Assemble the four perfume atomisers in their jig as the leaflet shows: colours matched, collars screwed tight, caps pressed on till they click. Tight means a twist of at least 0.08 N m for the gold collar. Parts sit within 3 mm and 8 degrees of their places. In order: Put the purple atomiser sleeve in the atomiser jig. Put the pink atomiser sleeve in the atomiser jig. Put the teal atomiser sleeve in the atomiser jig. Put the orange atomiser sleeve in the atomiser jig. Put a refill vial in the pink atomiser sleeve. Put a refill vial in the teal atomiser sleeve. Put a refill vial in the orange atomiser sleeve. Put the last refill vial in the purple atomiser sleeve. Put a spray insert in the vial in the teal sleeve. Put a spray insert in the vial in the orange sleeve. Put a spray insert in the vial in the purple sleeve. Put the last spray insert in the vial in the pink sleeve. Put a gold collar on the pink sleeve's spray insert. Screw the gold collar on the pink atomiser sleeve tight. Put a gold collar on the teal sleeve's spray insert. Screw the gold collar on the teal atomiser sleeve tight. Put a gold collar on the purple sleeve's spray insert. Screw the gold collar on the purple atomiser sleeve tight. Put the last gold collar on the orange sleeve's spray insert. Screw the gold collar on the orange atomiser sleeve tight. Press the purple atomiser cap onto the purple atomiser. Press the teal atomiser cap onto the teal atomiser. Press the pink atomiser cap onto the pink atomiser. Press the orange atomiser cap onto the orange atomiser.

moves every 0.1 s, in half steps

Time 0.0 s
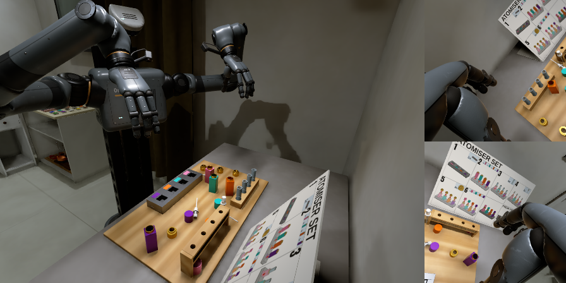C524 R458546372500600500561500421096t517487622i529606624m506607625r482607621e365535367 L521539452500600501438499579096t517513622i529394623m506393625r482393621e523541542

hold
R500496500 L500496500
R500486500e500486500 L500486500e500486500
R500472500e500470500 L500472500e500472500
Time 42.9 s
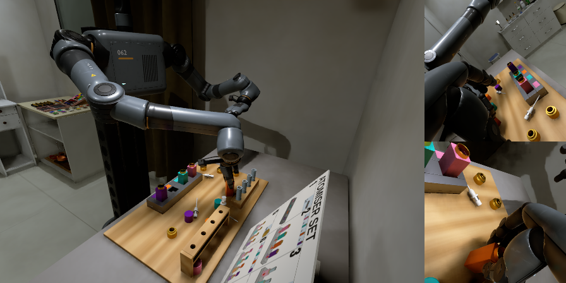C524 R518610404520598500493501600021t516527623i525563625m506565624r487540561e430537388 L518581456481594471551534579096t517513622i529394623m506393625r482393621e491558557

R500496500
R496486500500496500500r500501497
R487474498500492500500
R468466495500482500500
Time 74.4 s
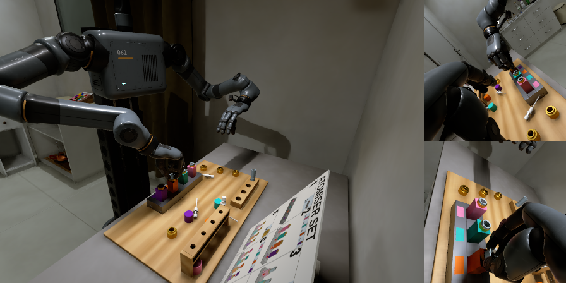C524 R468601398506600502587494549008t517535623i525561625m506557624r486543556e361528368 L518581456481594471551534579096t517513622i529394623m506393625r482393621e491558557

Rt501518494i499490497m500493497
Rt501506498i500497499m500497499
Rt500499500i500501500m500501500
Rt500499500i500501500
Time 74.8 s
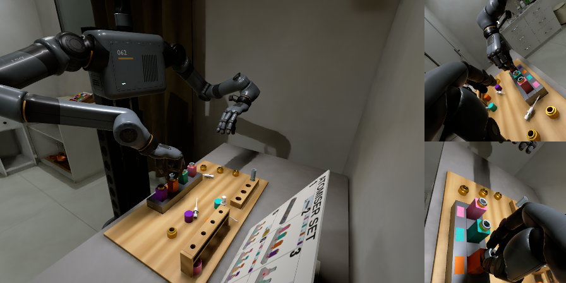C524 R468601398506600502587494549010t517533623i525562625m506558624r486543556e361528368 L517581456481594471551534579096t517513622i529394623m506393625r482393621e491558557

R500502500t500499500i500502500m500502500
Rt500498500i500502500m500503500
Rt500494500i501506500m500508501r500499502
Rt500493500m500511501r500499505
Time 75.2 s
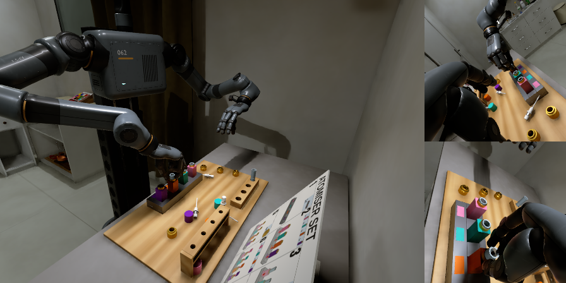C524 R468601398506600502587494549016t517530623i525565625m506560623r486542557e361528368 L518581456481594471551534579096t517513622i529394623m506393625r482393621e491558557

Rt500495500m500511501r500499505
Rt500498500i500501500m500509501r500499506
Rm500502501r500499505
Ri500499500m500498500r500499504
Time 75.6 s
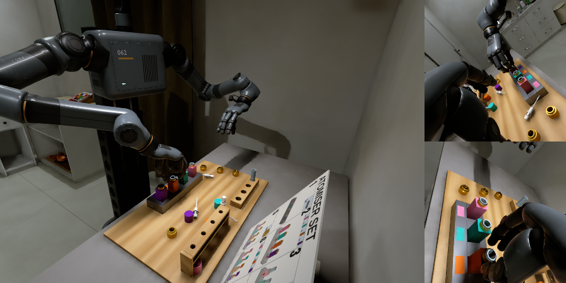C524 R468601398505600502587494549028t517526623i525568625m506571625r487540565e361528368 L518581456481594471551534579096t517513622i529394623m506393625r482393621e491558557

R500496500t500499500i500501500
R505484502i500501500r500500501
R516472505r500500501
R544472515
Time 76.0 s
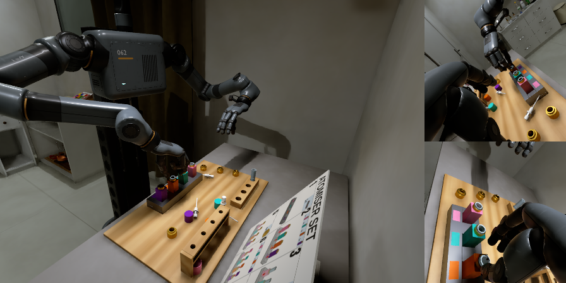C524 R471597399506600502587494549028t517525623i526569625m506569624r487540566e362528368 L517580456481594471551534579096t517513622i529394623m506393625r482393621e491558557

R574478523499500503500
R596486530
R604496532499500503500
R607500533
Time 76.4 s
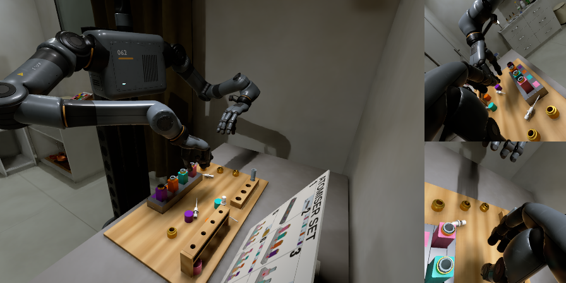C524 R492595405503600502587496549028t517525623i526569625m506569624r487540567e381536368 L518581456481594471551534579096t517513622i529394623m506393625r482393621e491558557

R608502535498502501500
R605506534496502502500
R608508535
R609512534498500501500
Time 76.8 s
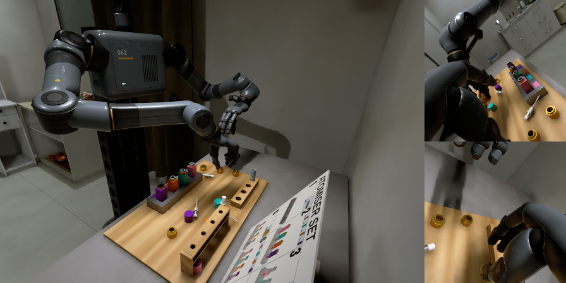C524 R515597412501600500587499549028t517525623i526569625m506569624r487540567e406541375 L518581456481594471551534579096t517513622i529394623m506393625r482393621e491558557

R607512533498500501500e606492552
R604512532498500501500
R598512529
R579512523
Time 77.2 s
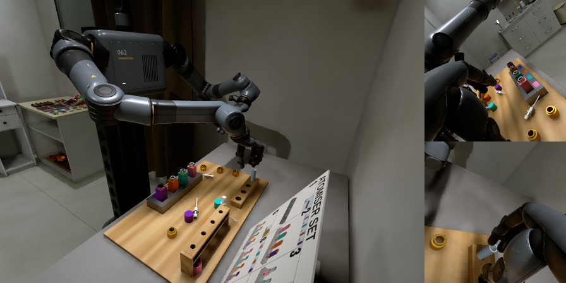C524 R538600419499600499587501549028t517525623i526569625m506569624r487540567e429538388 L518581456481594471551534579096t517513622i529394623m506393625r482393621e491558557

R553508514497502499500
R526504506
hold
hold
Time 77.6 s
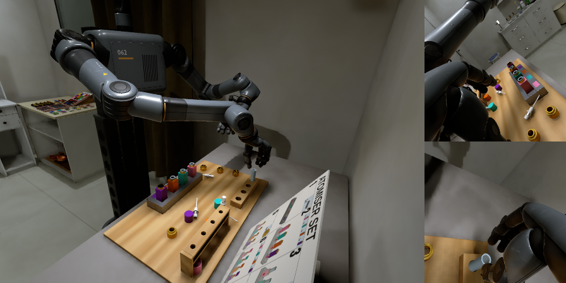C524 R543600420499600498587502549028t517525623i526569625m506569624r487540567e436537395 L518581456481594471551534579096t517513622i529394623m506393625r482393621e491558557

hold
R502512499
R502524499
R500528500
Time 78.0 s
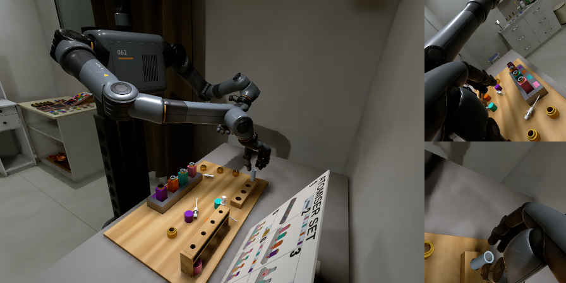C524 R543604420499600498587501549028t517525623i526569625m506569624r487540567e436538396 L518581456481594471551534579096t517513622i529394623m506393625r482393621e491558557

R497526499t500502500i500496500m500498500
R497516499t500504500i499494500m500496500
R500504500t500504500m500496500
Rt500504500i499494499m500496500
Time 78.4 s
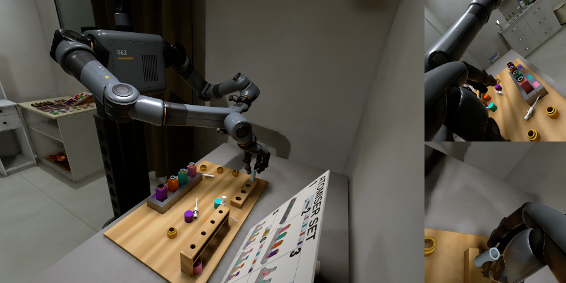C524 R543607420499600498587501549020t517528623i525564625m506565624r487540567e436539397 L518581456481594471551534579096t517513622i529394623m506393625r482393621e491558557

Rt500503500i499494499m500496500
R500500500t500503500i500495500m500496500
Rt500504500i500496500m500496500
Rt500499500i500501500m500495500
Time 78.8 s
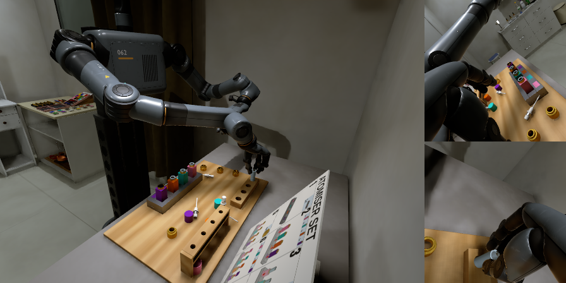C524 R543606420499600498587501549013t517531624i525559625m506561624r487540567e436539397 L518581456481594471551534579096t517513622i529394623m506393625r482393621e491558557

Rm500495500
Rt500502500i500499500m500501500
Rt501513496i499493498m500498498r500500499
Rt502519494i499490497m500495497r500500497
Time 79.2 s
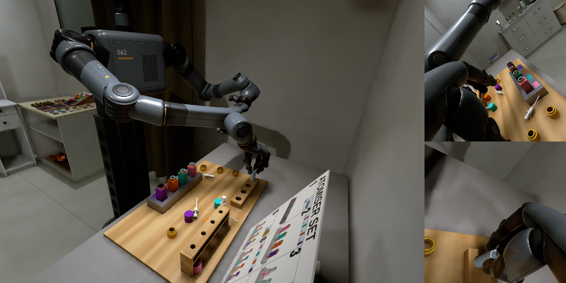C524 R543607420499600498587501549010t517533623i525559625m506559624r487540566e436539397 L518581456481594471551534579096t517513622i529394623m506393625r482393621e491558557

Rt501515495i499492497
Rt501515496i499491497m500492497r500500497
Rt502517494i499490496m500491496r500500497
Rr500500497
R500496500t502518494r500500497
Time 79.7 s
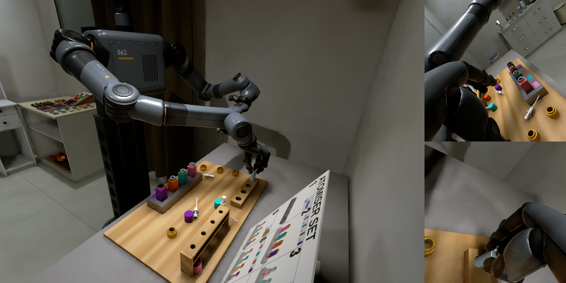C524 R543607420499600498587501549008t517534623i524558624m506559624r487540562e436539397 L518581456481594471551534579096t517513622i529394623m506393625r482393621e491558557

R500476500r500500497
R496456497
R482456492r500501498
R462466484
